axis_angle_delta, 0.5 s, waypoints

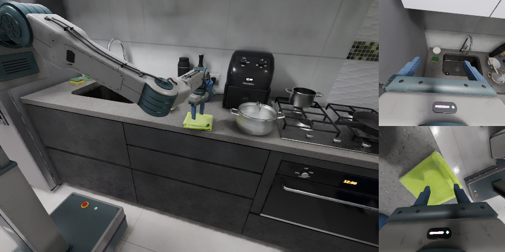R 448 -661 971, 0 0 -100, -92 38 0, 60. L 425 390 1566, 82 0 -58, 0 -100 0, 110. Camera -368 -835 1411, 82 22 -52, 28 -96 3

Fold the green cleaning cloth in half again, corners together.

right position: -1.7 -0.2 0.3; rotation: 0.00 0.00 1.00 21.3
left position: 0.0 0.0 0.0
